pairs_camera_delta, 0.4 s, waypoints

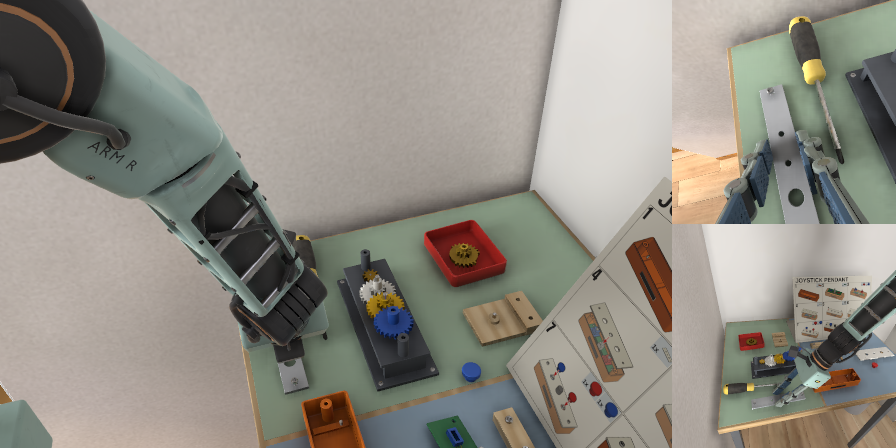R -74 144 815, -8 27 96, 97 -22 14, 31. Base. Camera 652, -7 -76 -64

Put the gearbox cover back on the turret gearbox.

position x=-7 y=-69 z=-59 grip=-16
